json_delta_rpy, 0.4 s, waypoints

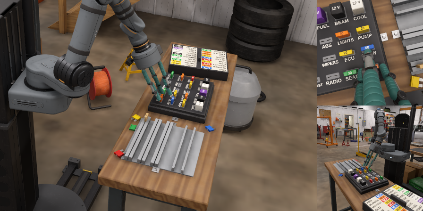R 493 107 69, 48 -7 -87, 29 -93 23, 40. Base. Camera 499 -1274 927, -1 83 -55, 99 8 11

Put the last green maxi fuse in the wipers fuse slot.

{"arm": {"position": {"x": -16.3, "y": -23.8, "z": 26.2}, "rotation": {"roll": 11.6, "pitch": 5.3, "yaw": -23.5}, "grip": 0.35}}
